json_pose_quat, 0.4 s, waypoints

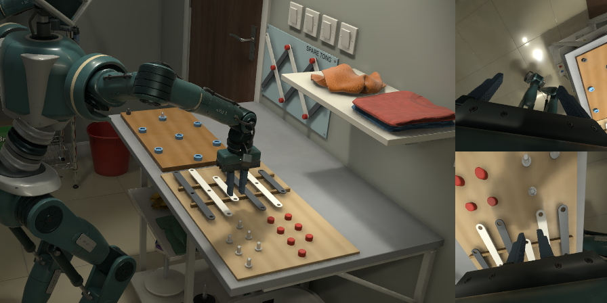R 234 -562 80, 0 0 -100, -91 42 0, 24. L 330 358 253, 0 0 -100, 42 -91 0, 110. Base. Camera -916 -1443 862, 71 57 -42, 65 -76 7
{"right": {"position": [0.234, -0.562, 0.080], "rotation": [0.002, -0.540, 0.842, 0.000], "gripper": 0.024}, "left": {"position": [0.330, 0.358, 0.253], "rotation": [0.000, -0.976, -0.217, -0.001], "gripper": 0.110}, "base": [0.000, 0.000, 0.000]}

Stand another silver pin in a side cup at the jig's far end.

{"right": {"position": [0.185, -0.621, 0.065], "rotation": [0.000, -0.540, 0.842, -0.001]}, "left": {"position": [0.331, 0.358, 0.253]}}
